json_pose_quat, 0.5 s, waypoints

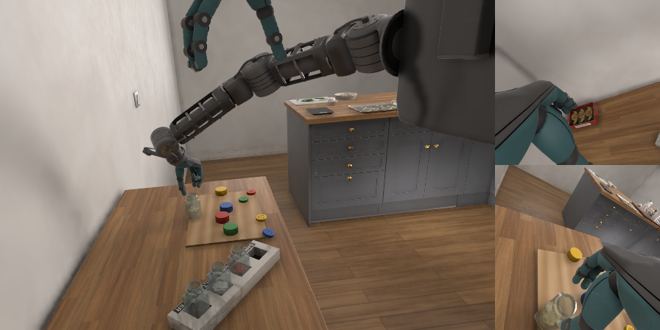R 379 -715 124, -1 1 -100, -80 -60 0, 54, tips 14 12 124, 24 81 125, 6 81 125, -10 40 66. L 455 -59 573, 0 0 -100, -100 0 0, 96, tips 15 12 123, 21 -106 124, 4 -106 125, -13 -107 122. Base. Camera 639 349 591, -39 -85 -35, -90 43 -6
{"right": {"position": [0.379, -0.715, 0.124], "rotation": [0.002, -0.893, 0.449, 0.006], "gripper": 0.054, "thumb": [0.014, 0.012, 0.124], "index": [0.024, 0.081, 0.125], "middle": [0.006, 0.081, 0.125], "ring": [-0.010, 0.040, 0.066]}, "left": {"position": [0.455, -0.059, 0.573], "rotation": [0.000, 0.707, -0.707, 0.000], "gripper": 0.096, "thumb": [0.015, 0.012, 0.123], "index": [0.021, -0.106, 0.124], "middle": [0.004, -0.106, 0.125], "ring": [-0.013, -0.107, 0.122]}, "base": [0.000, 0.000, 0.000]}

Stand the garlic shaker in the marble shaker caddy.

{"right": {"position": [0.379, -0.716, 0.109], "rotation": [-0.002, -0.896, 0.445, 0.001], "gripper": 0.047, "thumb": [0.015, 0.017, 0.124], "index": [0.024, 0.078, 0.125], "middle": [0.006, 0.078, 0.125]}}
